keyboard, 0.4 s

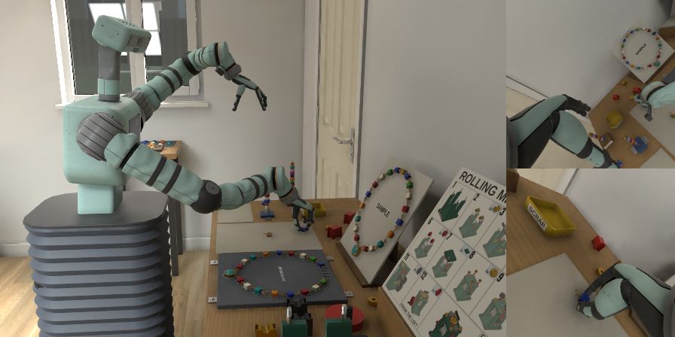R 158 553 1396, 0 100 0, 98 0 19, 6, tips 13 27 105, 13 53 105, 6 37 62. L -15 175 1525, 0 100 0, -100 0 -8, 81, tips 13 10 103, 18 -89 104, 3 -90 105. Base. Camera 567, 0 24 97, 100 1 0

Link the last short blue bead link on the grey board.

R> r21 s6 x6 thumb 0 5 -2 index 0 -5 -2
